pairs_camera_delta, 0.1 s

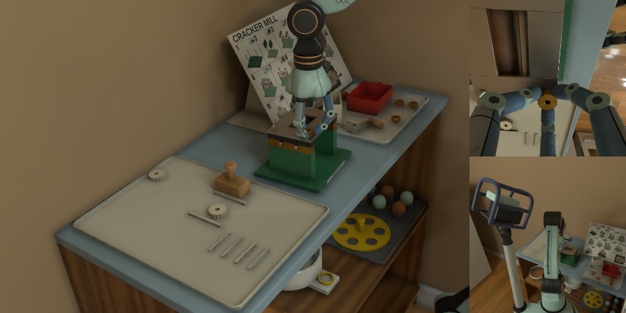R 162 -59 1176, 7 86 50, 48 41 -77, 20, tips 0 -18 146, 16 7 147, -17 10 147. Base. Camera 713, -9 -85 -52

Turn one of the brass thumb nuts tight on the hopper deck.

position x=+0 y=+0 z=-1 rotation rx=+1.6 ry=+22.5 rz=+13.2 grip=-17 thumb thumb_x=+0 thumb_y=+13 thumb_z=-6 index index_x=-18 index_y=-8 index_z=-10 middle middle_x=+18 middle_y=-11 middle_z=-9 | base forward=+0 left=+0 turn_left=+0.0
